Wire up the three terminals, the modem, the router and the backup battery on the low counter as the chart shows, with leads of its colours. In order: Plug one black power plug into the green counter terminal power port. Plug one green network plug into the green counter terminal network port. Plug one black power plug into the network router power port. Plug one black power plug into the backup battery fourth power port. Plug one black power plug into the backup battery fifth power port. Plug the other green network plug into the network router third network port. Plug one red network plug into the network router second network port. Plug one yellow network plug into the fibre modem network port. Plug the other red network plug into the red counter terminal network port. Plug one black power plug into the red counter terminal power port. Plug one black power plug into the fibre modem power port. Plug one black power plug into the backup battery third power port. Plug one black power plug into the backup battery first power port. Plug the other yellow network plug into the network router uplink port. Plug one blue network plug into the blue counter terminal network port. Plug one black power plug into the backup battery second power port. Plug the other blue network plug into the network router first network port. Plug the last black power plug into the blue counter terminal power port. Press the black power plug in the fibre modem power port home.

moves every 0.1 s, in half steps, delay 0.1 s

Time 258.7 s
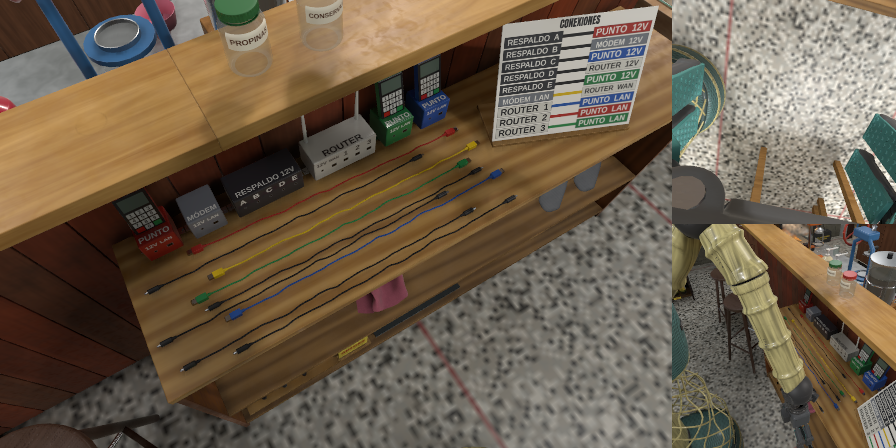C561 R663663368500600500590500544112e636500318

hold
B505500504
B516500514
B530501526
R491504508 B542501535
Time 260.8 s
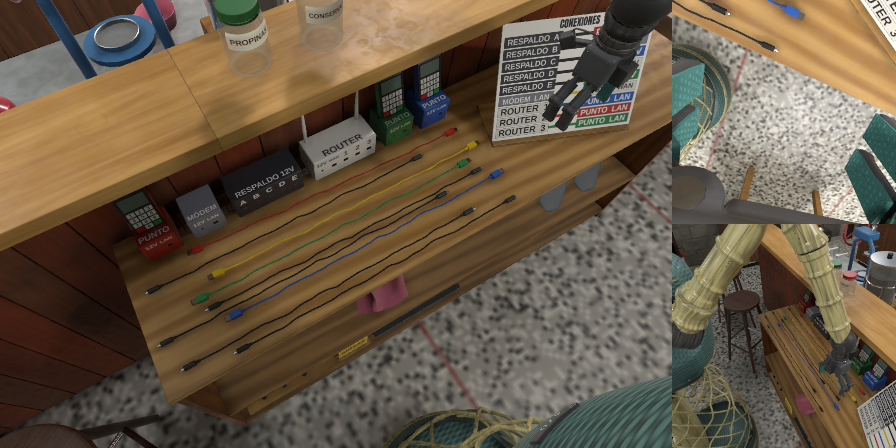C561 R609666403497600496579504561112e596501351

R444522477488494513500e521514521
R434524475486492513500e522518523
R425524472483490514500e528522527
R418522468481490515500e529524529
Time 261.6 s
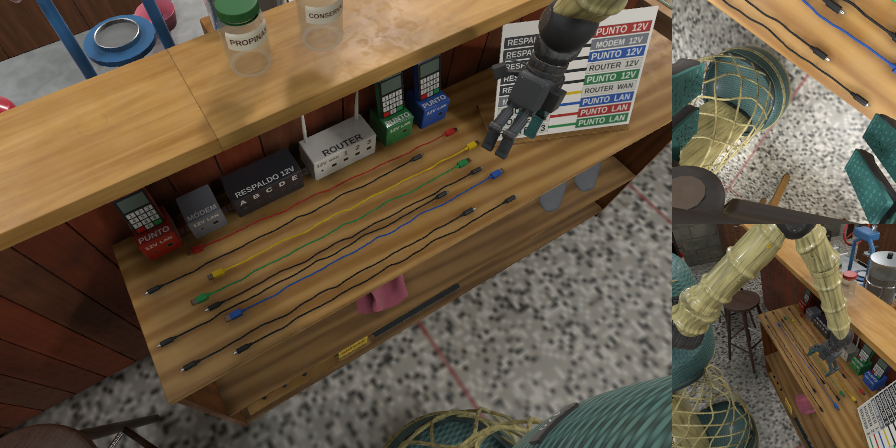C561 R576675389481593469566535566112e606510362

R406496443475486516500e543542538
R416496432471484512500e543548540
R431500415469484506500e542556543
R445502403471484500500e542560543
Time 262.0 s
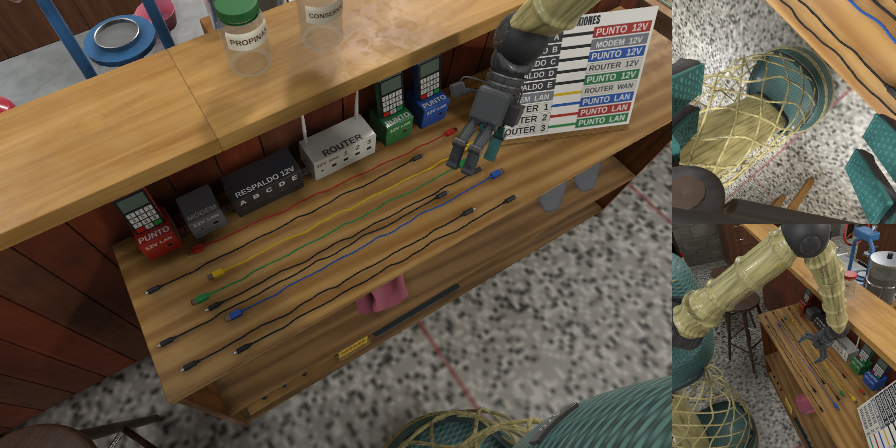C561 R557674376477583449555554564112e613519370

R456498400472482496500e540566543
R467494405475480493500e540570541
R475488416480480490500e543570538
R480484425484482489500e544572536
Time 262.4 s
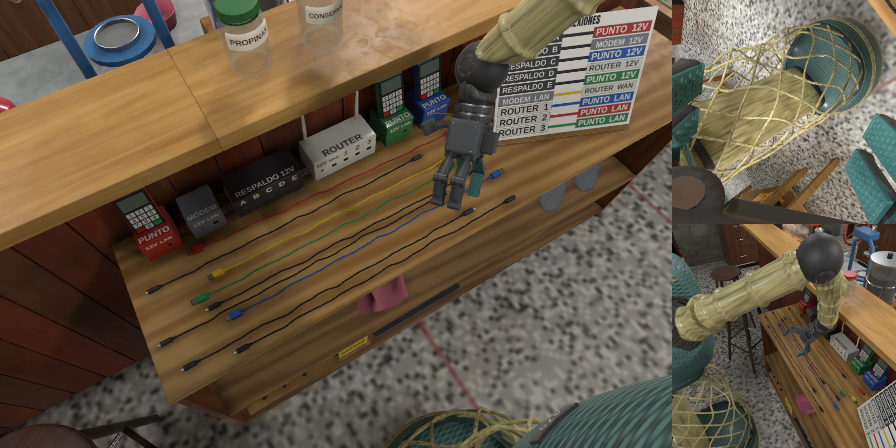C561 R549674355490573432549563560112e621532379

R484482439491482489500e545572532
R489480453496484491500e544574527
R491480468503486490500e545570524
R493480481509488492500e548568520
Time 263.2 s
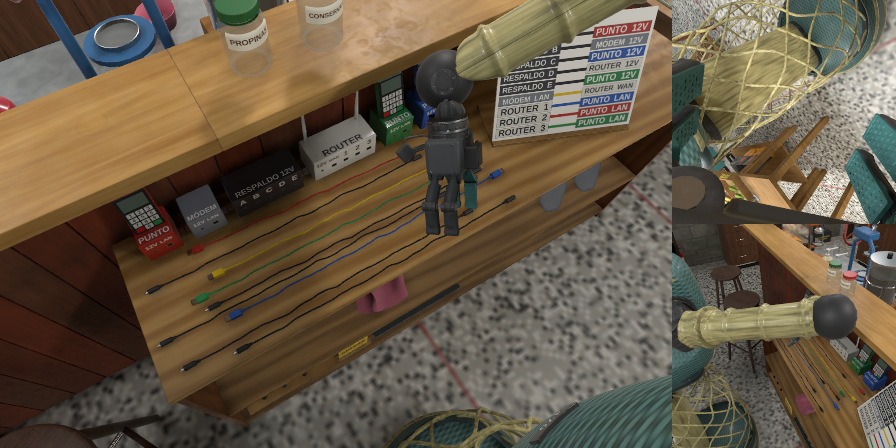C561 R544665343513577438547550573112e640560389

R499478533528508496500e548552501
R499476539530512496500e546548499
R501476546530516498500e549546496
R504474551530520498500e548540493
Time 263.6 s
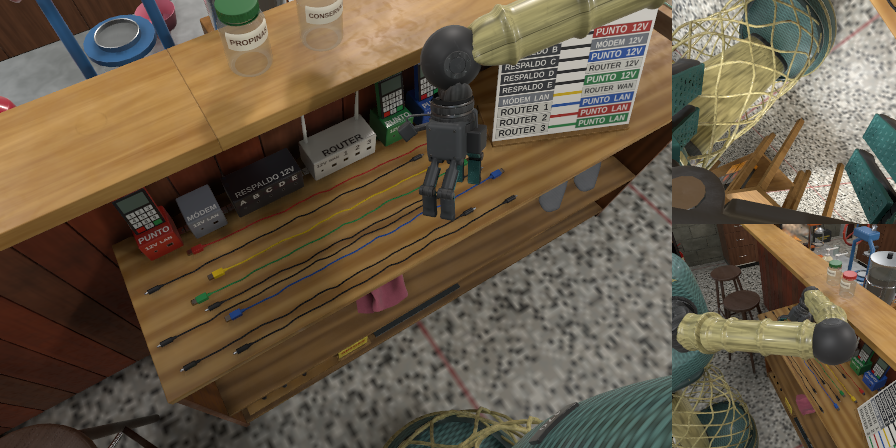C561 R544660351512589455554532578112e651572389

R505472554529522500500e542536491
R507470554529522500500e542536491
R507470554529522500500e536530492
R510470553527524502500e536526490
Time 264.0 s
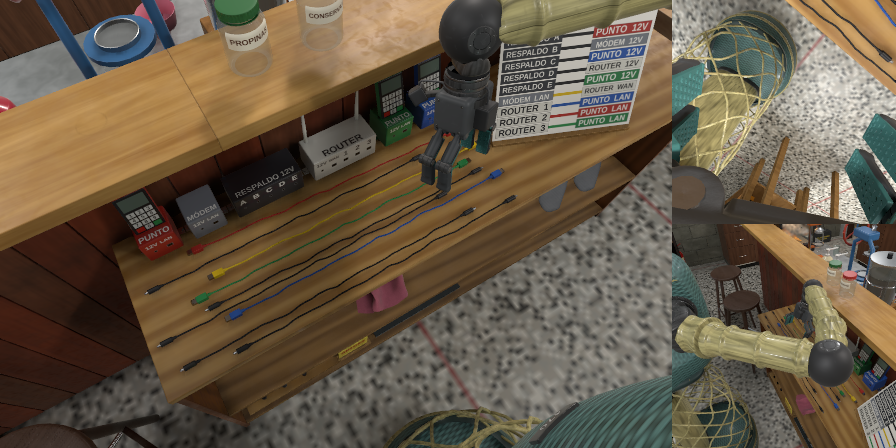C561 R546654364506597474567515573112e661580387

R511470549524524503500e534524489
R512472543524522503500e530520490
R514474539520520502500e526516491
R513476535518518503500e524514490
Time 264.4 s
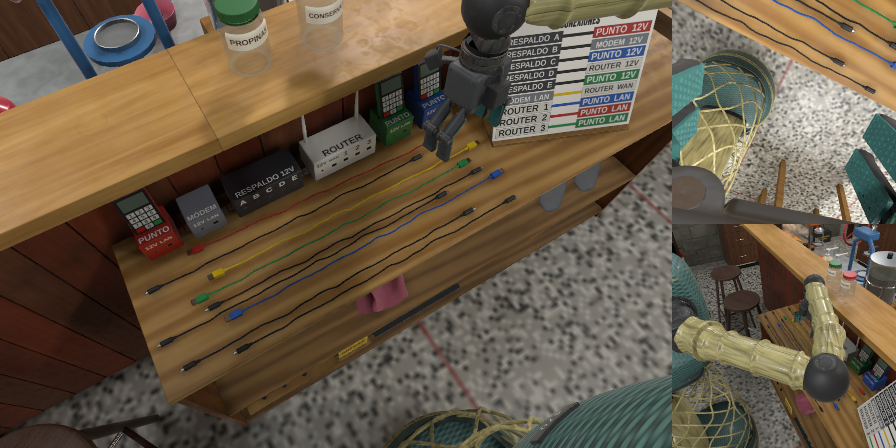C561 R549647374500600492579505561112e668586385

R512480531516516503500e519508491
R510482524512514501500e514506494
R507484519508510502500e510506495
R505490512506506502500e507504496
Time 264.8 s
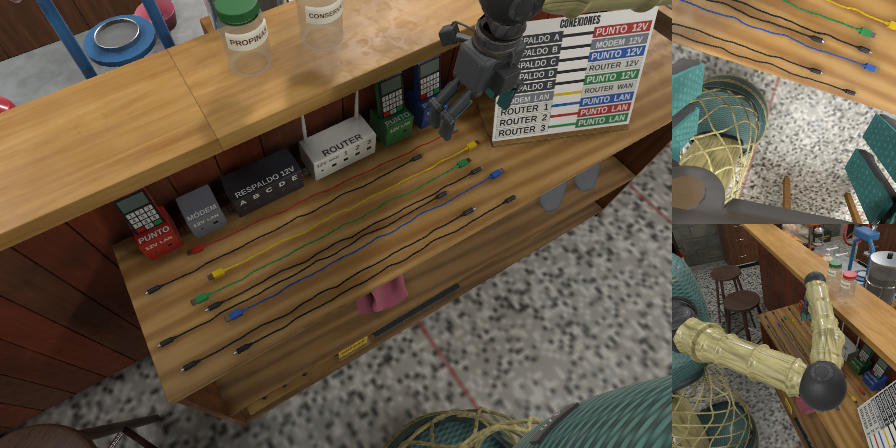C561 R551643381498600502586501552112e673588383

hold
hold
R498500499
hold
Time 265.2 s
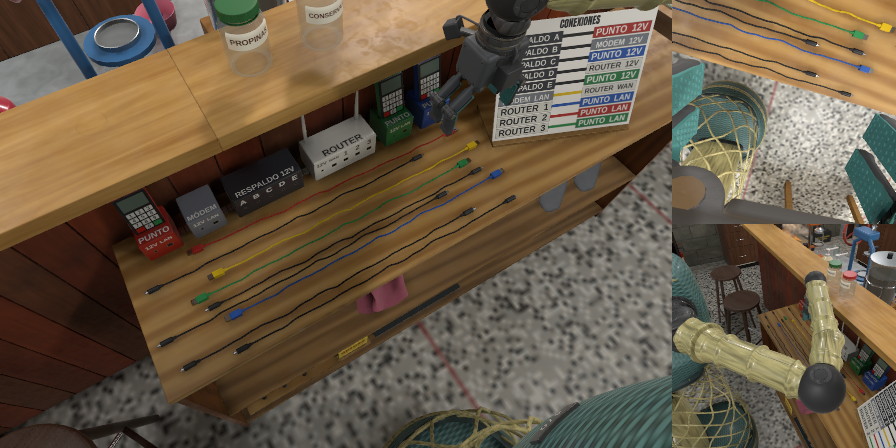C561 R552642382497600504586500550112e674588383

hold
R499502498
R499506498e500508500
R499514498e500516500
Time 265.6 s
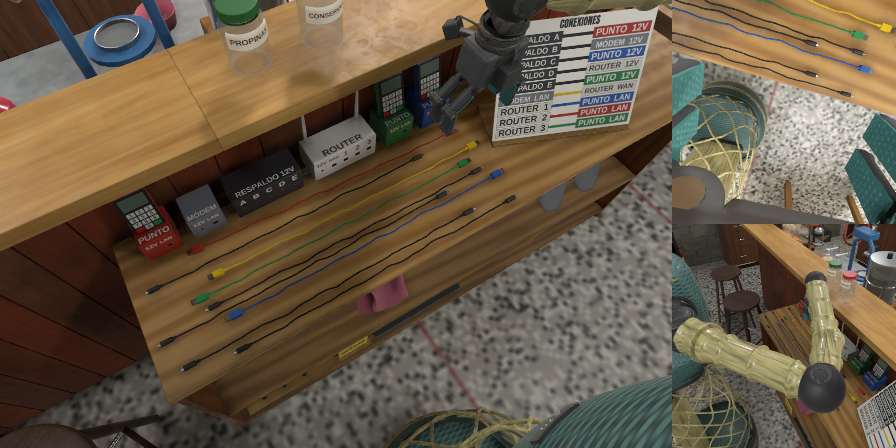C561 R552642382497600504586500550112e674588383

R500522500e500524500
R500530500e500530500
R500540500e500536500
R498544499e500536500
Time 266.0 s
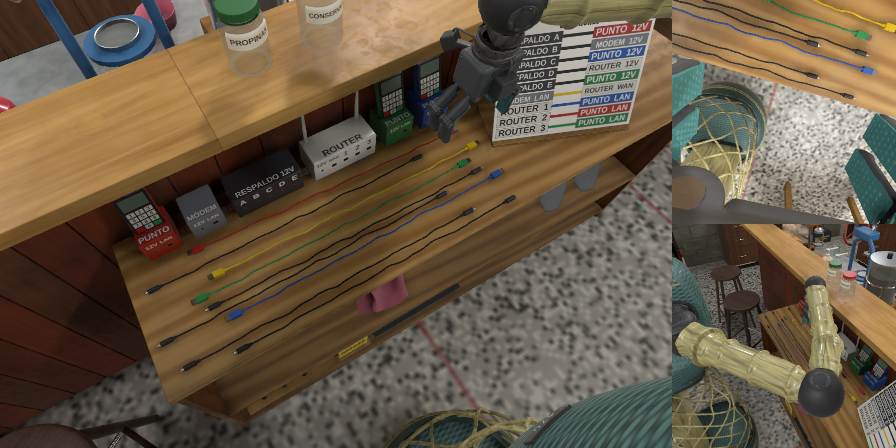C561 R552648382497600504586500550112e674593383

R498542499e500538500
R501538498e498540499
R501538498e501540498
R499542498e500544500
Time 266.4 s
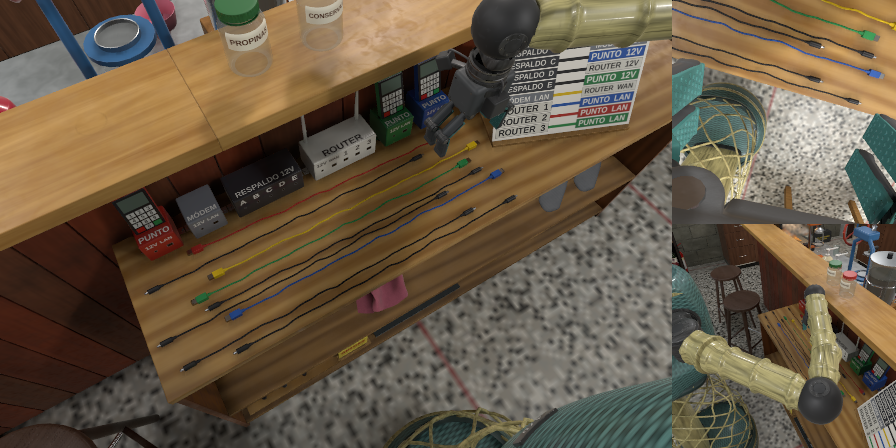C561 R552658382497600504586500550112e674602383

R498544499e500546500
R500546500e500544500
R500538500e500538500
R499534498e500534500
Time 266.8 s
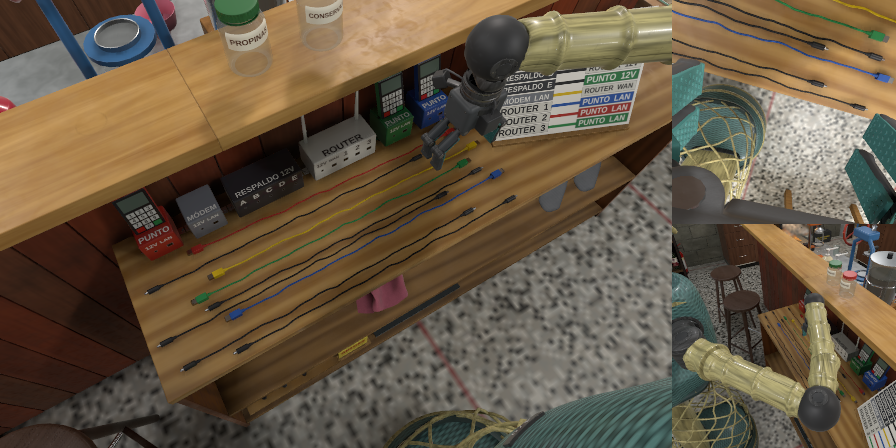C561 R552668382497600504586500550112e674612383

R499534498e500538500
R498538499e500540500
R500542500e500542500
R500538500e500540500
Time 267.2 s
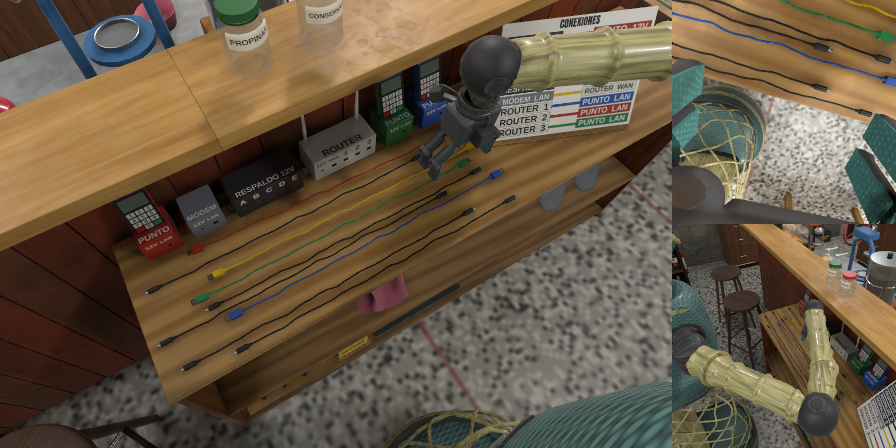C561 R552676382497600504586500550112e674620383

R499536498e500538500
R499538498e500540500
R500542500e500542500
R500536500e500536500
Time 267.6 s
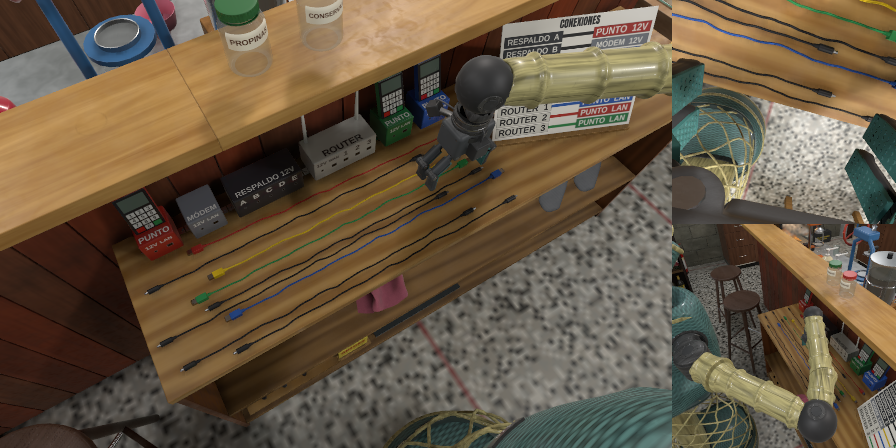C561 R552685382497600504586500550112e674629383

R498532499e500532500
R499536498e500538500
R499540498e500542500
R500544500e500544500
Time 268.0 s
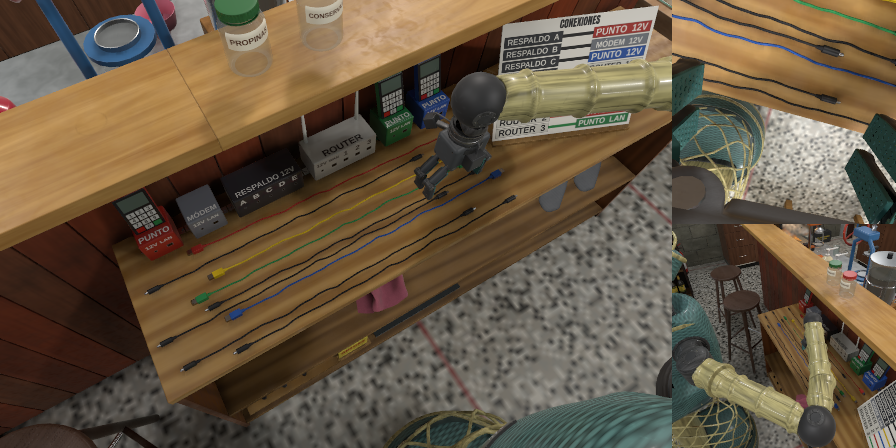C561 R552693382497600504586500550112e674637383

R500540500e500542500
R500538500e500538500
R499532498e500532500
R499532498e500534500
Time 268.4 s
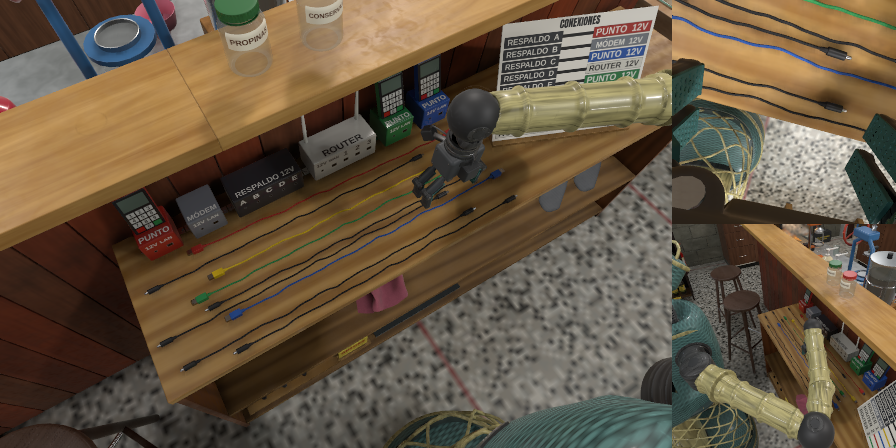C561 R552702382497600504586500550112e674646383

R500534500e498536499
R500536500e500540500
R498530499e500536500
R499522498e500530500
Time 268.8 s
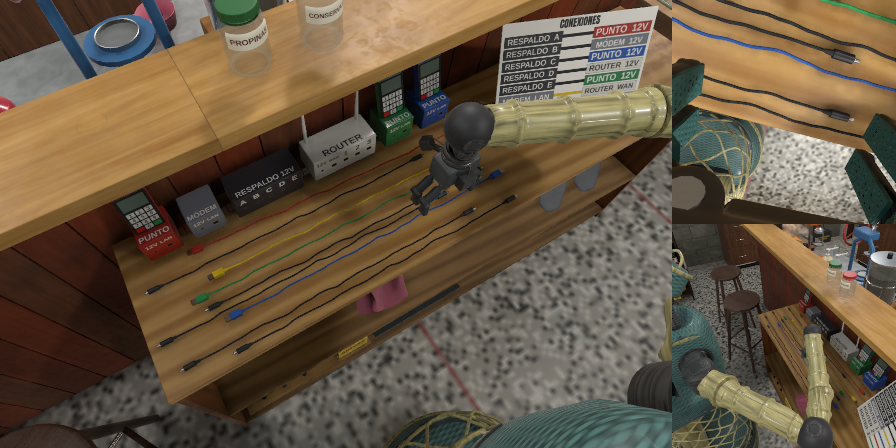C561 R552709382497600504586500550112e674654383

R499512498e500518500
R500504500
hold
hold
hold
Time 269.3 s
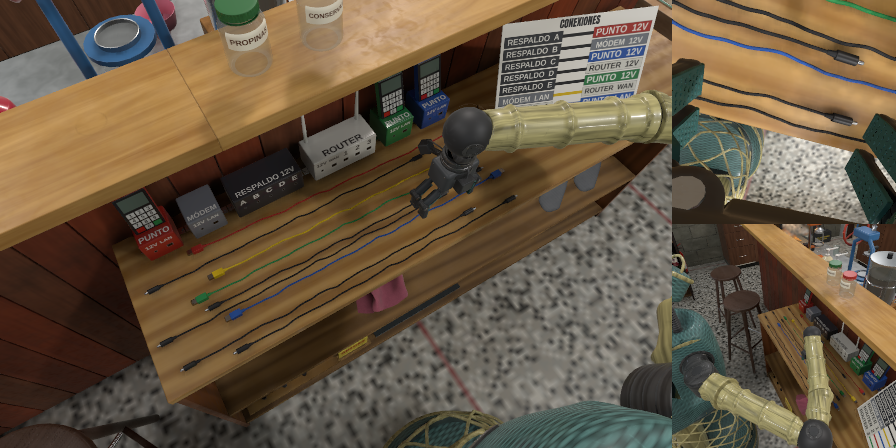C561 R552712382497600504586500550112e674658383

R498504506500510500460
R496506513500522500460
R495508526501534498460
R494510536499546498460
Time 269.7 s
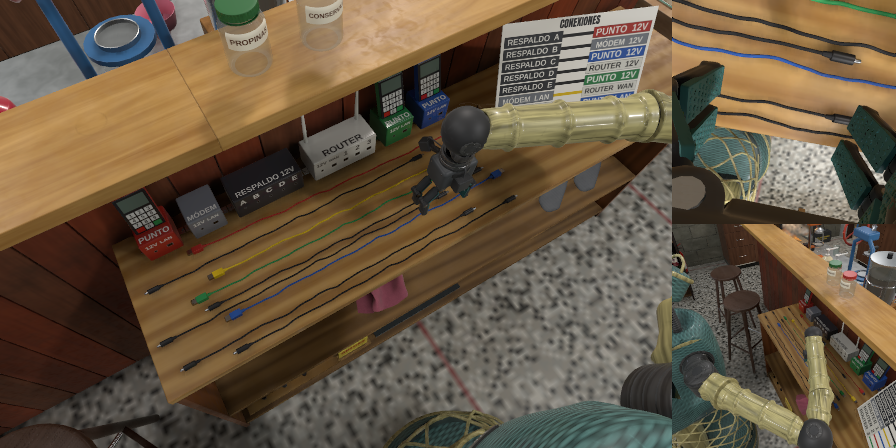C561 R551712384498600504592500540081e673658383

R494514542498556499472e490506505
R493514546500562500500e488512507
R492516550500564500500
R492516550498564499500
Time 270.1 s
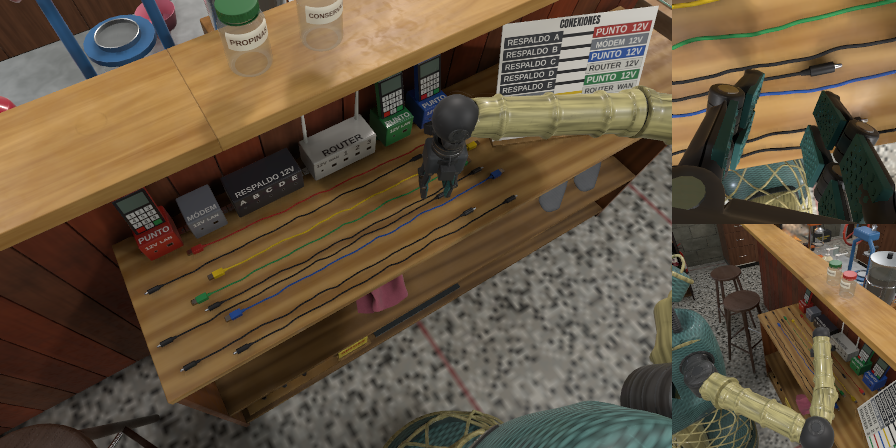C561 R550715394500600503600500497042e670659384

R492516550498566499500
R492514550499566502500e486508506
R492516550499564502500e490512505
R492516550500562500500e483506508
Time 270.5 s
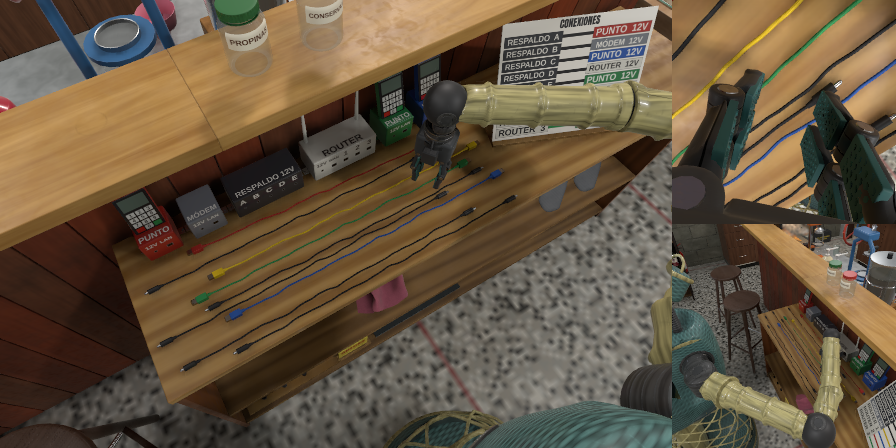C561 R548719405501600500586500449042e667660386

R488516555500558500500e483504508
R487516561502550501500e479502508
R485514560502536501500e476506510
R484510554502524501500
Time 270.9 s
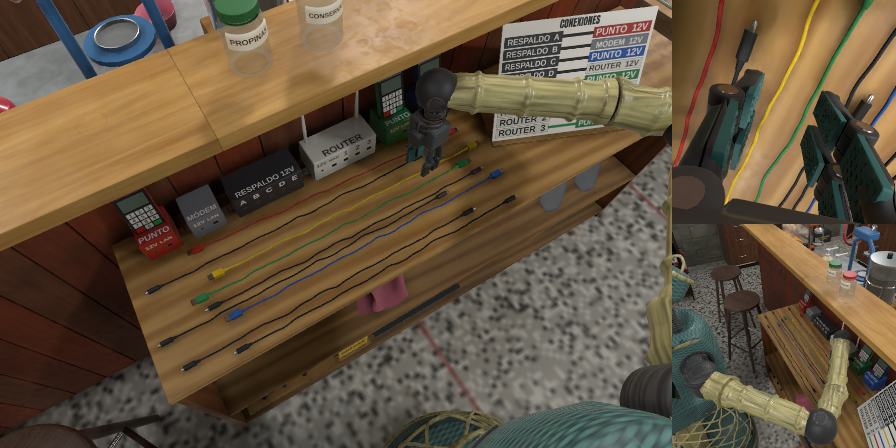C561 R545723418501600500558499419042e663661388

R486508540502514501500
R490506526502508501500
R496502513
hold
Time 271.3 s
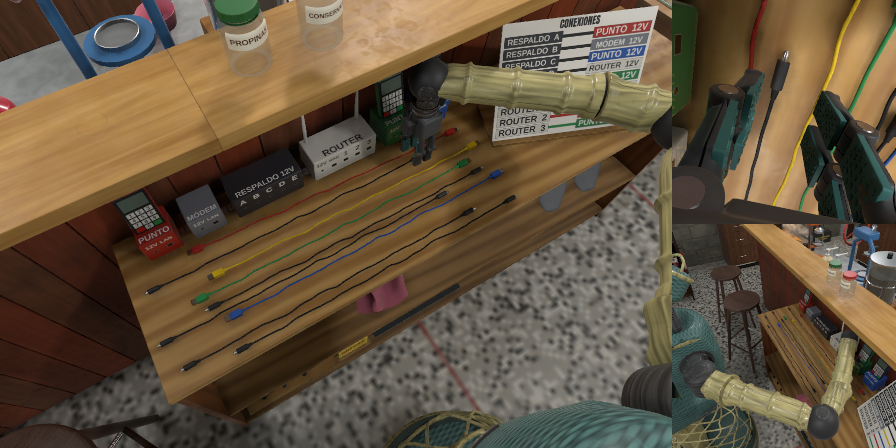C561 R543724427500600500550500413042e658661390

hold
hold
R499500498
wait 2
R497498497
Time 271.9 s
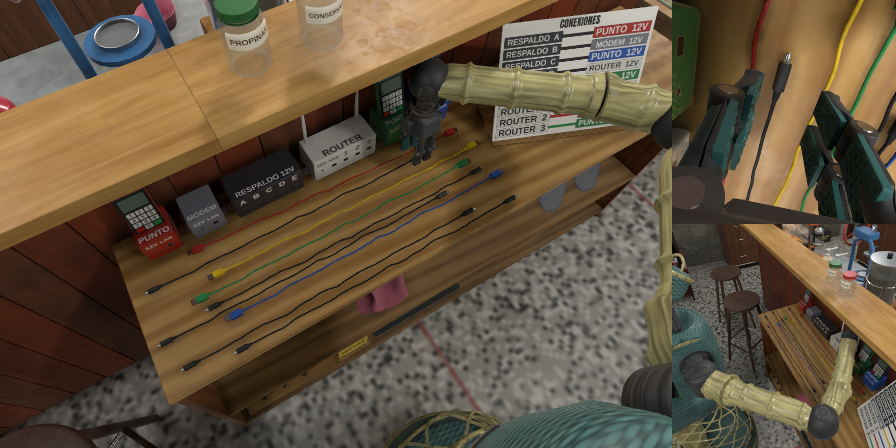C561 R543724427500600500550500413042e658661390

hold
hold
R500500500
hold
R499506502500500500478
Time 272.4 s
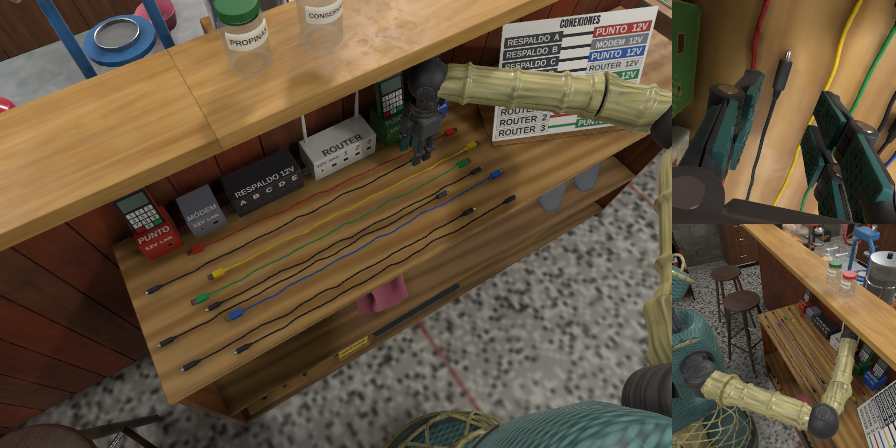C561 R543724426500600500550500413042e657661390

R497518503
R496528505
R496536507e498518501
R496532505
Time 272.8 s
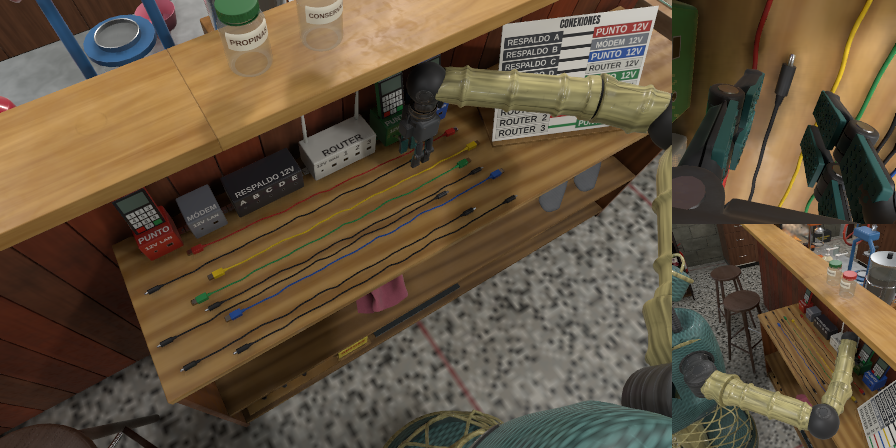C561 R542728427500600500550500413042e657662390

R498524501
R498514499
hold
hold
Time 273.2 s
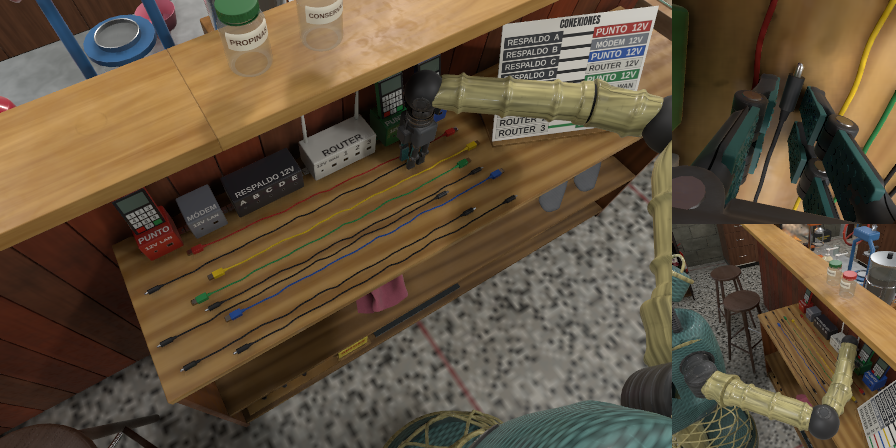C561 R542734428500600500550500413020e656665390

R501498498500500500480
hold
hold
hold
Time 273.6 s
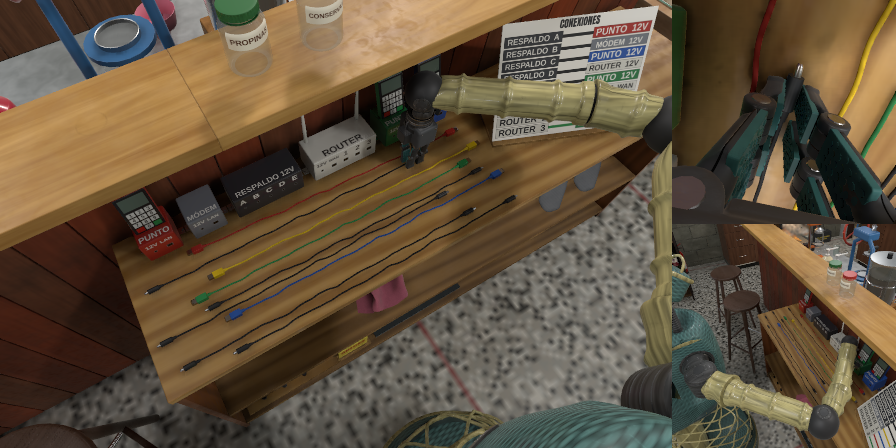C561 R542734428500600500550500413011e656665390

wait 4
R500498500
hold
hold
hold
R501480498
R502460492500494500500
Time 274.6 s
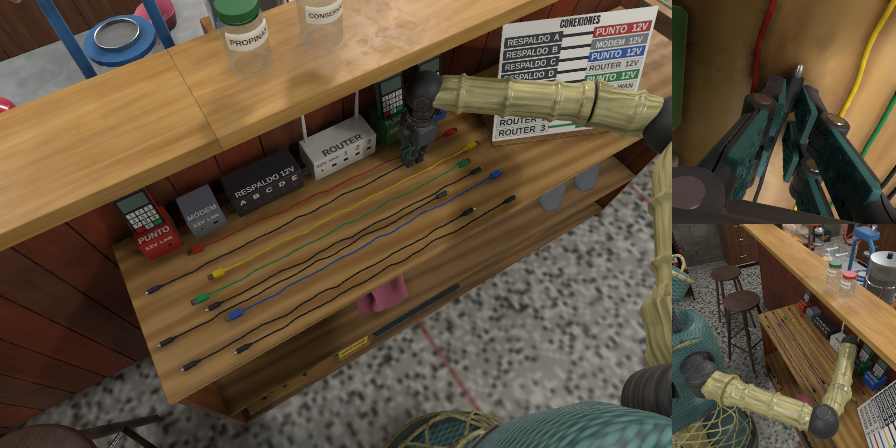C561 R542734428500600500550500413011e656665390

R512446474500478500500
R518444461500460500500e528486489
R512464472500446500500e519494493
R503488490498434499500e507502498
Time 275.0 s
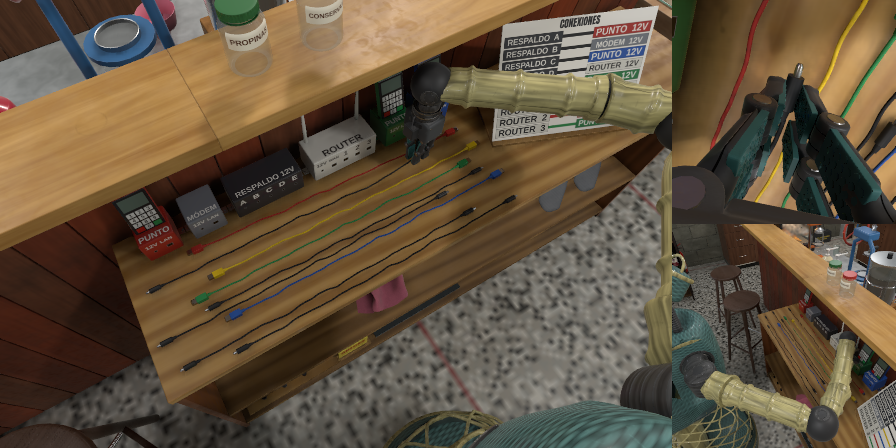C561 R544724423500600501563501423011e660661389

R498500499498430499500e498506501
R498502501500430500500
R498500501500430500500
R498500501500430500500e493502502
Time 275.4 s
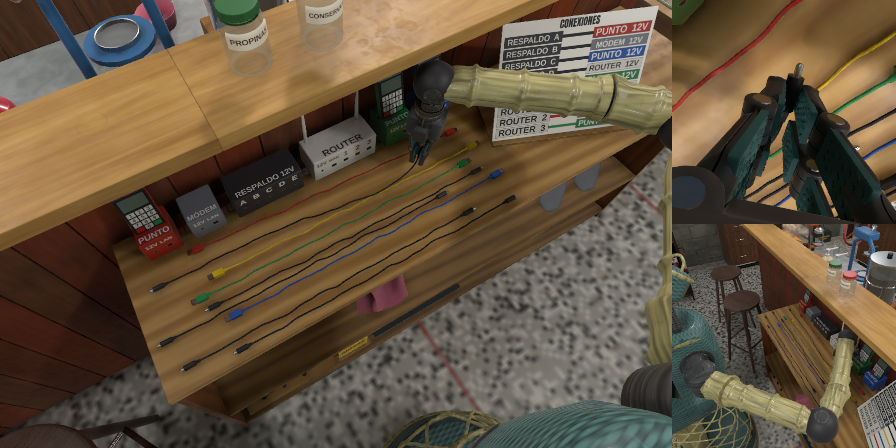C561 R545722422500600500593500464011e661661389

R495500503500430500500
R497500503500432500500
R495500503500436500500e498504501
R492504506500442500500
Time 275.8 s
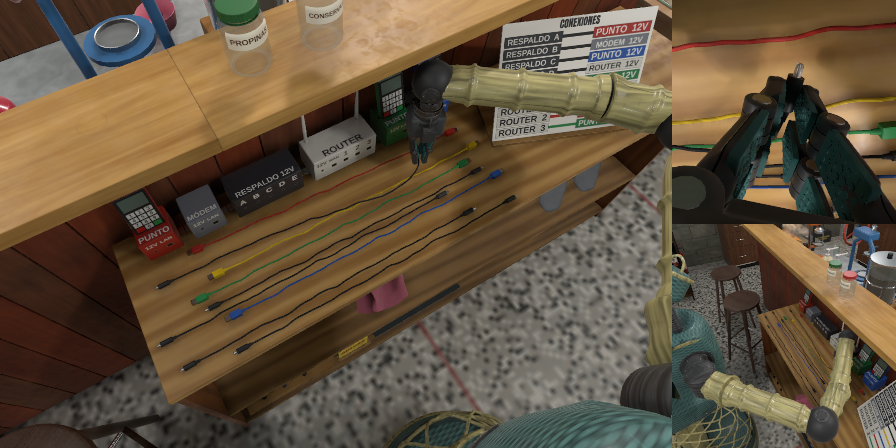C561 R544723423500600500599500517011e660661389

R485512523500458500500
R477518537500474500500
R477518535502486501500
R483512524502496501500e479508506
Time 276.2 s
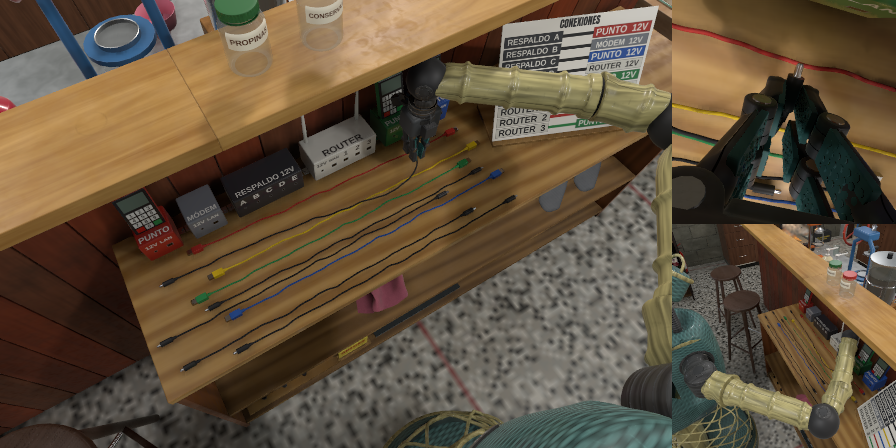C561 R541725428500600499588500548011e655662390

R492504512e493508502
hold
hold
R499500498
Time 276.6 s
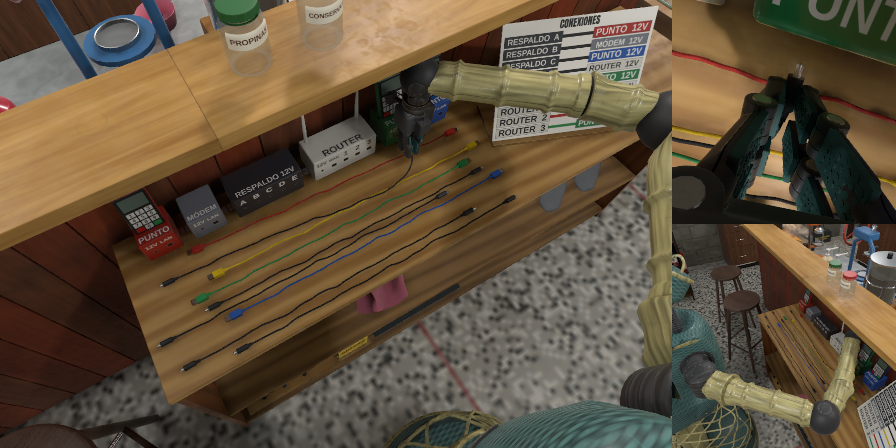C561 R539727432500600500587500550011e652663391

hold
hold
R491498504
R483498510
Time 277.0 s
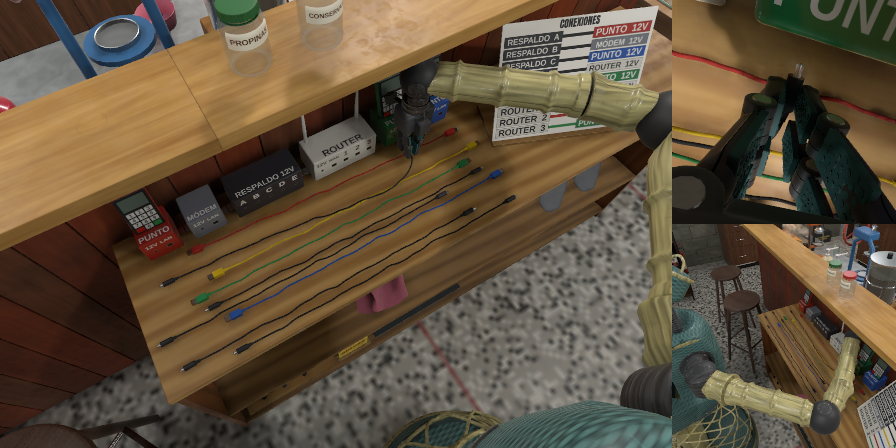C561 R539727431500600500587500550011e652663391

R482500513
R488500513
R492498514
R492498514
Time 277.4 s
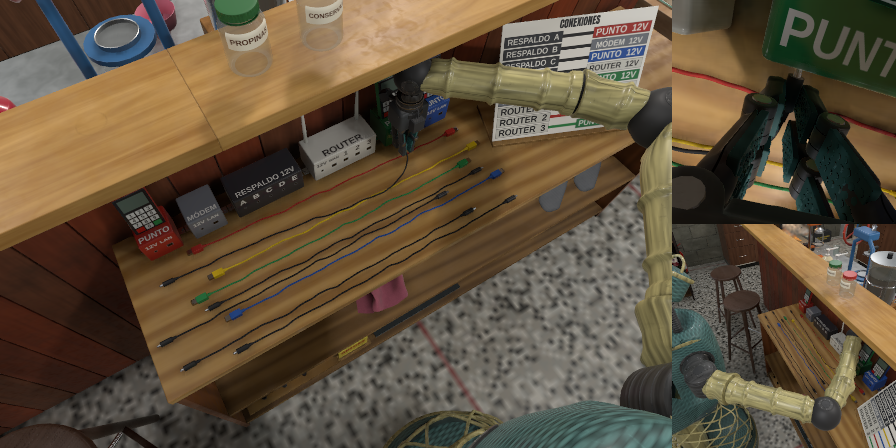C561 R535727434500600500587500550011e648663392

R489500516
R489500518
R491500516
hold
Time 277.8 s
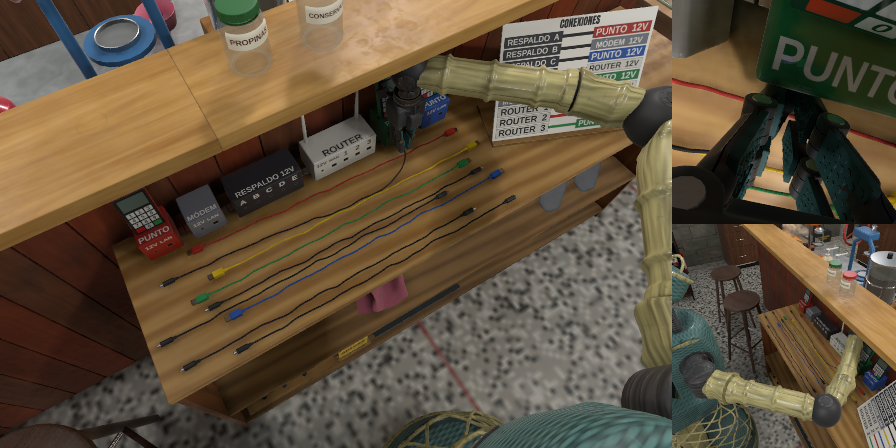C561 R534727437500600499587500550011e646662393

hold
R499500502e502506501
R502500499e509506498
R501498496
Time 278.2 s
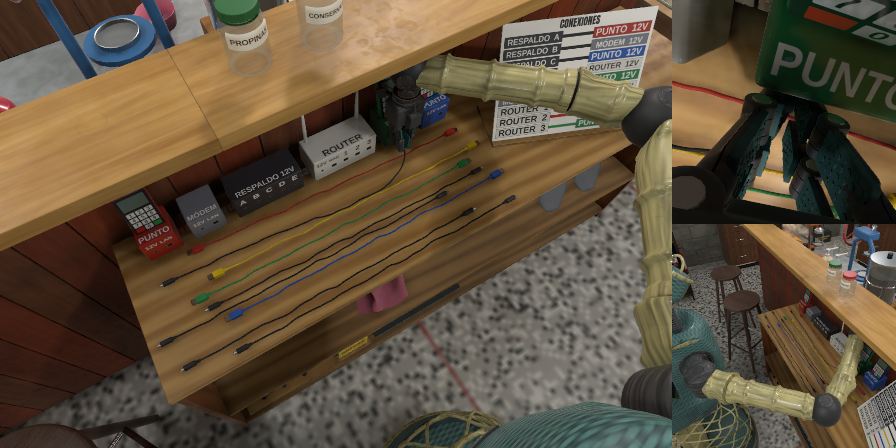C561 R534727437500600499587500550011e646663393

R501498496
hold
hold
R499498498500500500510
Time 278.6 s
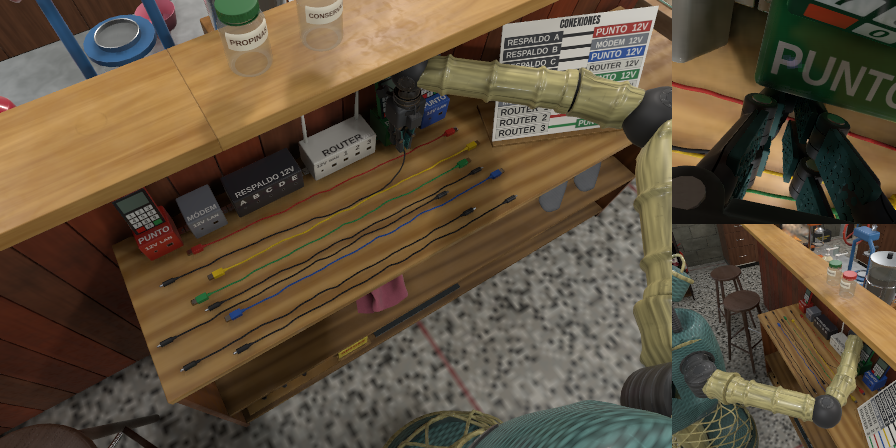C561 R534727437500600500587500550011e647663393

hold
hold
hold
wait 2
R501490496
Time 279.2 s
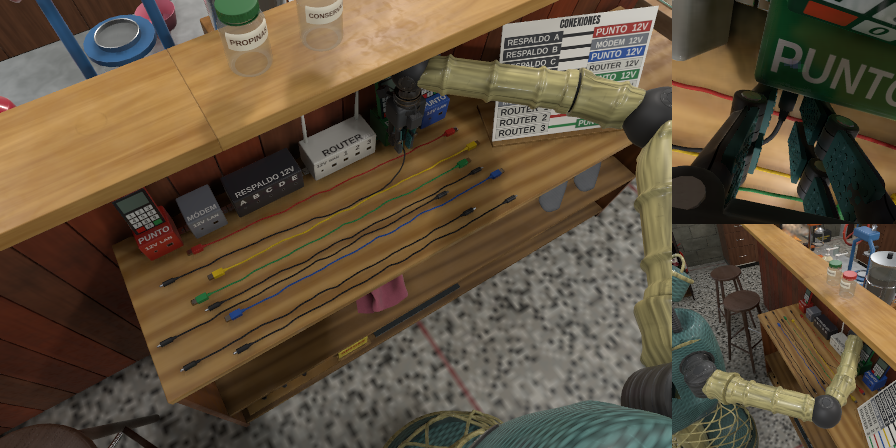C561 R534727436500600500587500549021e647663393

R507474492
R522470473500506500500
R544480448500516500500e554498485
R565492435500532500521e576504476
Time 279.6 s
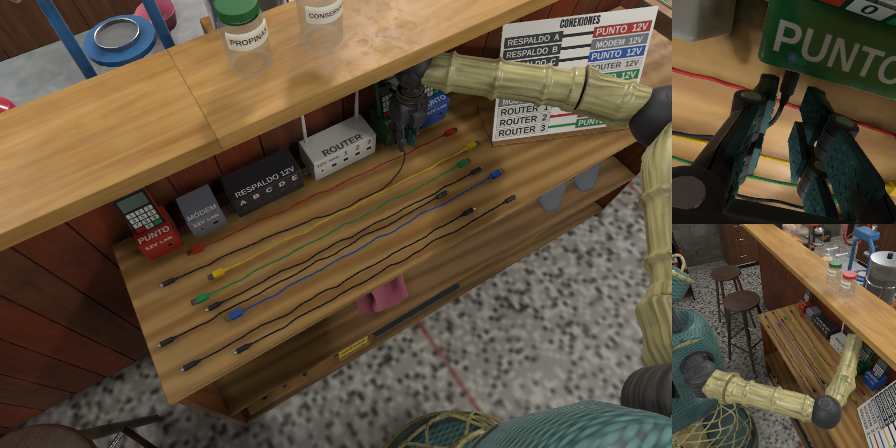C561 R536723434500600500588500548021e650661392

R574500440500550500500e581506472
R566502459498562499500e568506474
R554502480498568499500e550504479
R543506494498570499500
